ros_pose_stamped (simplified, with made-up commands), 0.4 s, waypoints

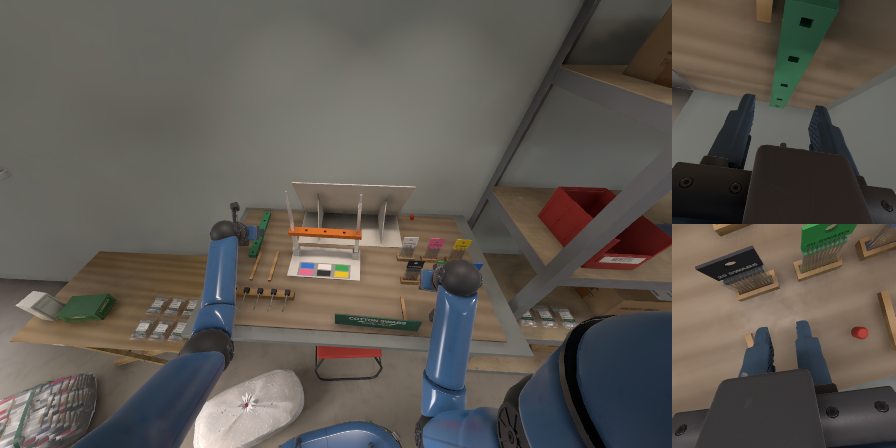R 429 -363 900, 44 -19 -88, -39 -92 0, 24. L 800 166 859, 69 -16 -71, 23 97 0, 52. Base. Head -12 44. Camera 111 -16 1513, 71 -14 -69, -20 -98 0
right_pose: {position: {x: 0.4290, y: -0.3634, z: 0.8998}, orientation: {x: 0.950, y: -0.194, z: 0.240, w: 0.051}}
right_gripper: {position: 0.0242}
left_pose: {position: {x: 0.8001, y: 0.1660, z: 0.8591}, orientation: {x: 0.108, y: 0.917, z: -0.045, w: 0.380}}
left_gripper: {position: 0.0524}
base: {forward: 0.0000, left: 0.0000, turn_left: 0.000}
head: {pan: -0.202, tilt: 0.762}

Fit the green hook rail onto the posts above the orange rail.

right_pose: {position: {x: 0.4291, y: -0.3635, z: 0.8998}, orientation: {x: 0.950, y: -0.194, z: 0.240, w: 0.051}}
left_pose: {position: {x: 0.8486, y: 0.1545, z: 0.8089}, orientation: {x: 0.108, y: 0.917, z: -0.045, w: 0.380}}
base: {forward: 0.0000, left: -0.0001, turn_left: 0.000}
